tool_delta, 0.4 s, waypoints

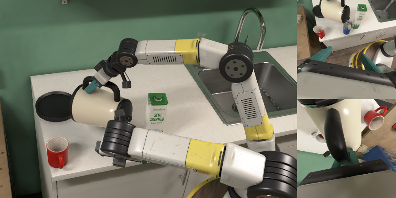R -108 977 1184, -48 84 26, -48 0 -88, 23. L 27 892 786, 7 83 55, 99 0 -13, 110. Camera 2140, 7 65 76, 99 -11 0

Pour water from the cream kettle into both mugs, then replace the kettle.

R499500497500500500477 L500500500
